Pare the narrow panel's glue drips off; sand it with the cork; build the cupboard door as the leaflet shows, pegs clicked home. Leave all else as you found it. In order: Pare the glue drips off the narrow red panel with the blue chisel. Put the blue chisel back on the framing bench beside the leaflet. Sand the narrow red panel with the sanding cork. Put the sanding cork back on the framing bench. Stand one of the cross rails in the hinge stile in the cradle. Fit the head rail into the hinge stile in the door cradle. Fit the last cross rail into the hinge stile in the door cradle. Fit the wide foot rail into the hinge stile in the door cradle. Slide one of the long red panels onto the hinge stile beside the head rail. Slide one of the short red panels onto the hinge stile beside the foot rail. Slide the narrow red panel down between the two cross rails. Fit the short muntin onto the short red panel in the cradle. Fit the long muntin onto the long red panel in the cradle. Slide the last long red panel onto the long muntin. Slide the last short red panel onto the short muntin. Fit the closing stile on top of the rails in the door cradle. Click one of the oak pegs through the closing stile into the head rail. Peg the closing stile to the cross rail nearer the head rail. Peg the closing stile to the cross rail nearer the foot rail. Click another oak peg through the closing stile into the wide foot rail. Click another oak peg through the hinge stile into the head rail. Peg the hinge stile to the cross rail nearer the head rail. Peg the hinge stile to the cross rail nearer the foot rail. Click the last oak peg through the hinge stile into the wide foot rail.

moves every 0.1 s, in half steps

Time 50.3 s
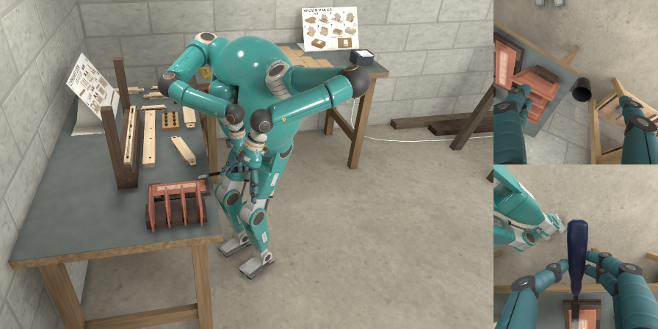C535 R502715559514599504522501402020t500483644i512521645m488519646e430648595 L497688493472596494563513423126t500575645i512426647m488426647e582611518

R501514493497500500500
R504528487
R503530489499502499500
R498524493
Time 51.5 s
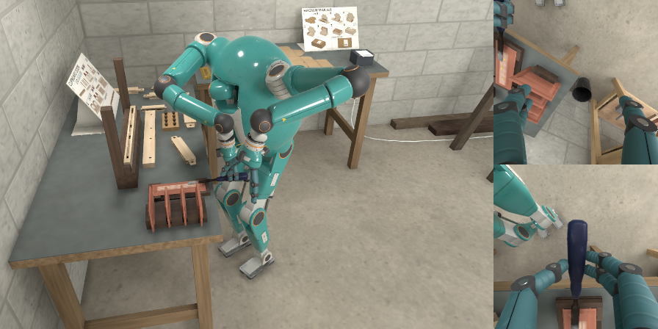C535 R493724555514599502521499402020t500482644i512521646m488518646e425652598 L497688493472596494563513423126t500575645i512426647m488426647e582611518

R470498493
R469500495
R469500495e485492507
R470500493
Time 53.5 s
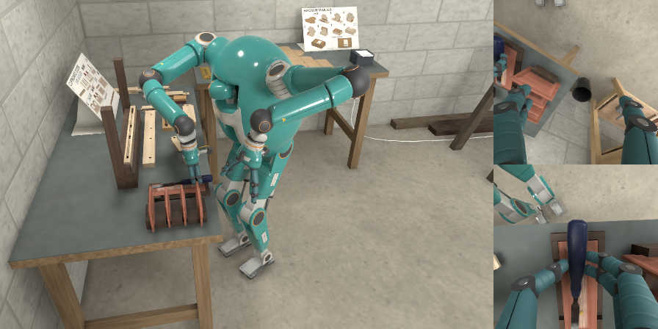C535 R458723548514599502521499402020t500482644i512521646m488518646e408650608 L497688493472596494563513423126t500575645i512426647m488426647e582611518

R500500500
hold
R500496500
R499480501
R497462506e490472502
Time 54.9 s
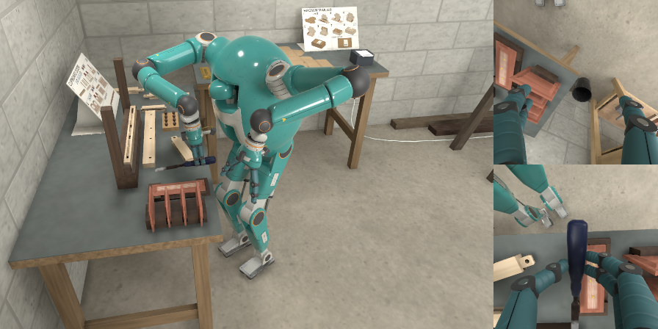C535 R461708558514599502521499402020t500482644i512521646m488518646e402641612 L497688493472596494563513423126t500575645i512426647m488426647e582611518

R521502498
R542502496501498499500
R569502495500496497500
R590502493497494497500
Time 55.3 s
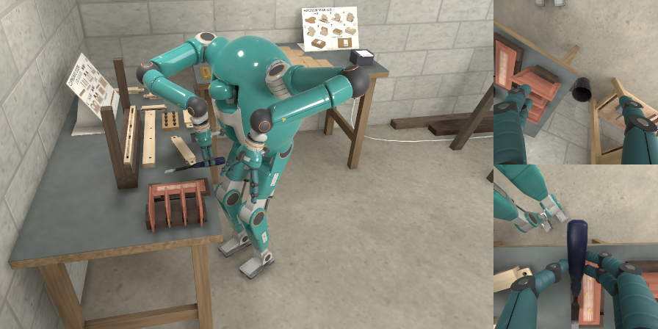C535 R473708557516599502523499403020t500482644i512521646m488518646e407642608 L497688493472596494563513423126t500575645i512426647m488426647e582611518

R602504493497494497500
R603504494e566504455
R599510496499496496500e566504461
R588516499
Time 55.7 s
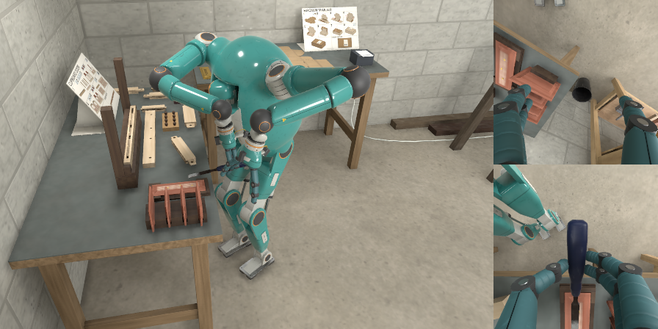C535 R495710556518598502526497404020t500482645i512521646m488518646e421643598 L497688493472596494563513423126t500575645i512426647m488426647e582611518

R564518500499498499500
R541522504
R520514503
hold
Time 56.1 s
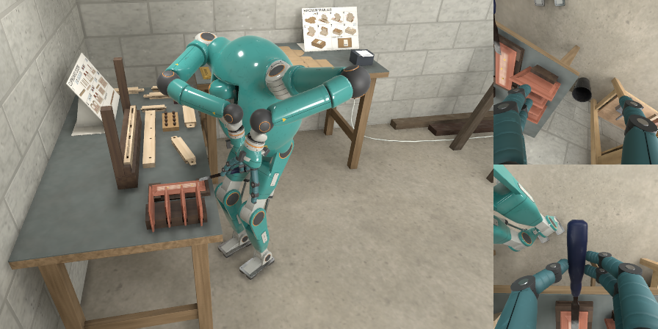C535 R503714556518598502527497404020t500482645i512521646m488518646e429646595 L497688493472596494563513423126t500575645i512426647m488426647e582611518

hold
R499514501
R496530501
R496530501
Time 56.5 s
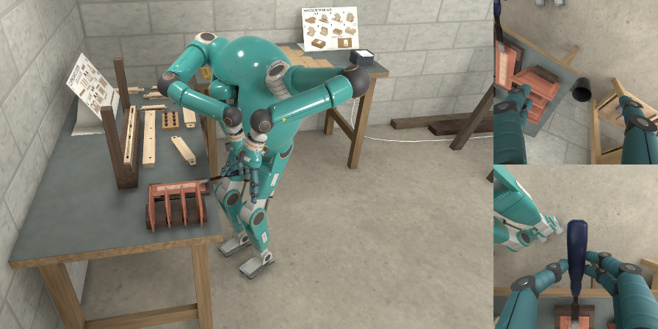C535 R502718557518598502527497404020t500482645i512521646m488518646e429648595 L497688493472596494563513423126t500575645i512426647m488426647e582611518

R494522500
R489516500
R482512496
R476508496
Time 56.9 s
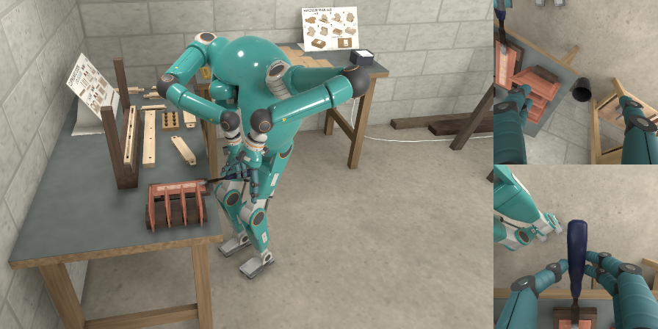C535 R500721556518598502527497404020t500482645i512521646m488518646e428650596 L497688493472596494563513423126t500575645i512426647m488426647e582611518

R472504495
R469500495501500499500
R469500495
R462502491
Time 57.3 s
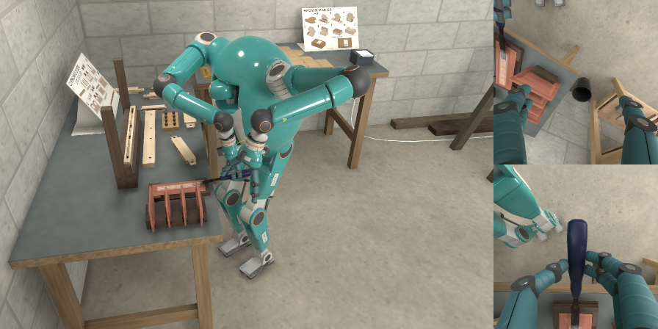C535 R494722555518598502527497404020t500482645i512521646m488518646e424651598 L498688493472596494563514423126t500575645i512426647m488426647e582611518

R459502491
R469500495
R470500496
R472500495
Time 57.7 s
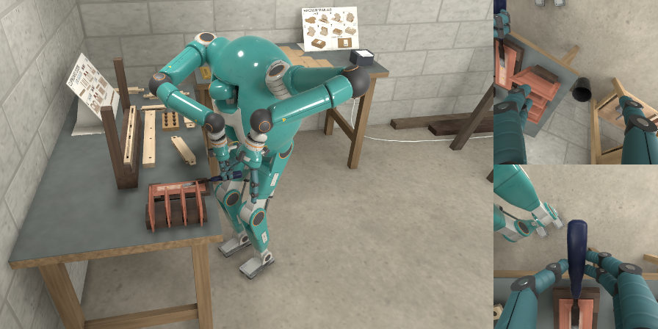C535 R486722553518598502527497404020t500482645i512521646m488518646e420651600 L497688493472596494563513423126t500575645i512426647m488426647e582611518

R470502493
R469502495
R469500495
R470500493e485492507
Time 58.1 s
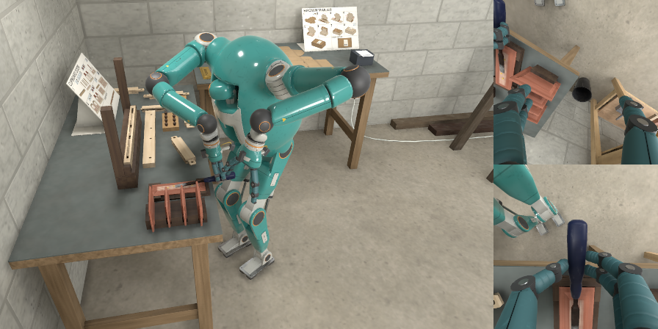C535 R479722552518598502527497404020t500482645i512521646m488518646e416651602 L497688493472596494563513423126t500575645i512426647m488426647e582611518

R472500495
R469500495
R472500495501500499500
R462502494
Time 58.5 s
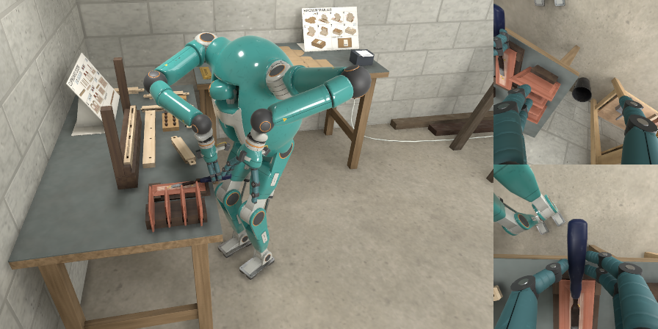C535 R476722551520598502527497404020t500482645i512521646m488518646e414650604 L498688493472596494563514423126t500575645i512426647m488426647e582611518

R450504491t500525487i500481493m500478492
R445504488
R450504488
R449502490i500480492m500482492
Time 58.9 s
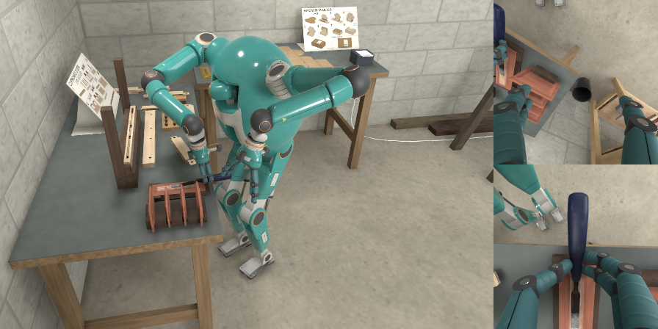C535 R466723549519598502527497404000t500495639i512512643m488508643e411650606 L497688493472596494563514423126t500575645i512426647m488426647e582611518

R448500491t500521489i500480492m500480491
R460500495t500508498i500492498m500489496
R467498493t500508498i500493498
R482498496t500488509i500506506m500505505
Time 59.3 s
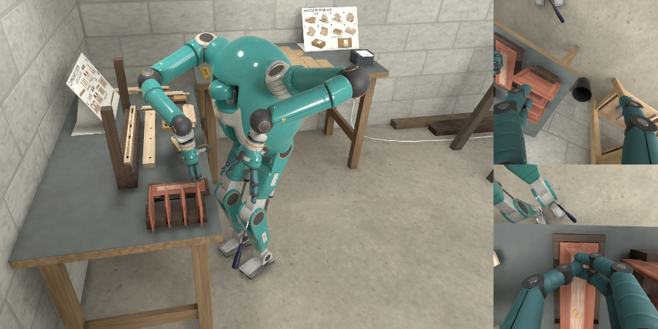C535 R458722548519598502526497404000t500501638i512507642m488504643e407650609 L497688493472596494563513423126t500575645i512426647m488426647e582611518

Rt500490508i500505505m500503504
R500500500t500493506i500502503m500501503
Rt500499503i500497501m500498501
Rt500502501i500496500m500497500
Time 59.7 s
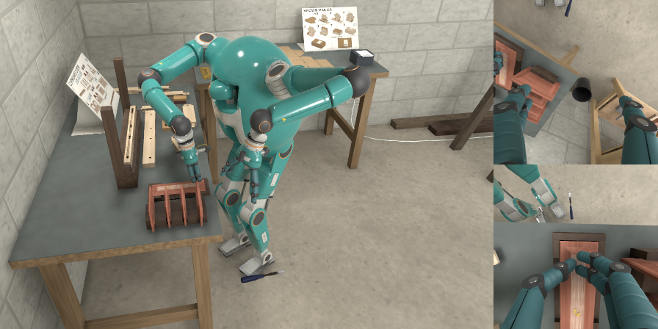C535 R458722548519598502527497404000t500493645i512509647m488506646e407650609 L497688493472596494563513423126t500575645i512426647m488426647e582611518

R500500500i500496500m500498500
Rt500505498i500497499m500497499
Rt500515492i500489495m500489495
R498504490t500524485i500482491m500481490
